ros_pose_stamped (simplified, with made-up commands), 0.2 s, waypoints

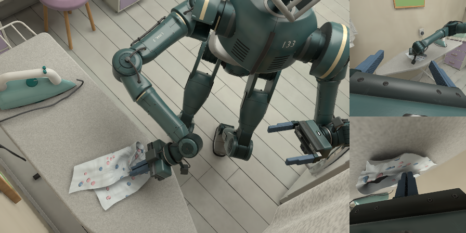R 557 -273 824, 38 -66 -65, 92 36 16, 3. L 427 100 1033, 44 -90 -7, -86 -39 -33, 110. Camera 893 -220 1857, -48 2 -88, -25 95 16
right_pose: {position: {x: 0.5569, y: -0.2729, z: 0.8244}, orientation: {x: 0.539, y: 0.732, z: -0.169, w: 0.380}}
right_gripper: {position: 0.0027}
left_pose: {position: {x: 0.4273, y: 0.0999, z: 1.0325}, orientation: {x: 0.546, y: -0.487, z: 0.631, w: 0.258}}
left_gripper: {position: 0.1100}

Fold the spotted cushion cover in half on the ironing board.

right_pose: {position: {x: 0.5365, y: -0.2586, z: 0.8196}, orientation: {x: 0.478, y: 0.749, z: -0.218, w: 0.403}}
right_gripper: {position: 0.0057}
left_pose: {position: {x: 0.4272, y: 0.1000, z: 1.0323}, orientation: {x: 0.546, y: -0.487, z: 0.631, w: 0.258}}
